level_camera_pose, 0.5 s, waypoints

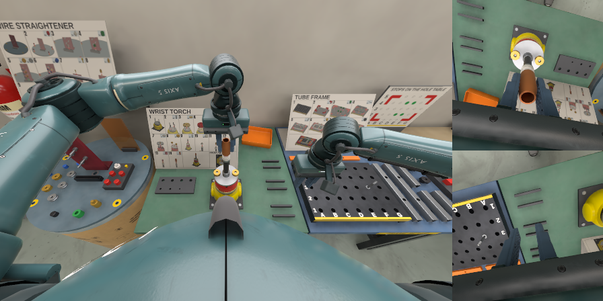R 241 424 235, 1 100 1, -100 1 0, 26. L 0 332 305, 0 100 0, -100 0 0, 25. Base. Head 0 49. Camera 647, 0 75 66, 100 0 0
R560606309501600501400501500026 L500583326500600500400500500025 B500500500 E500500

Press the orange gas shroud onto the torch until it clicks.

L500585326500600500400500500000
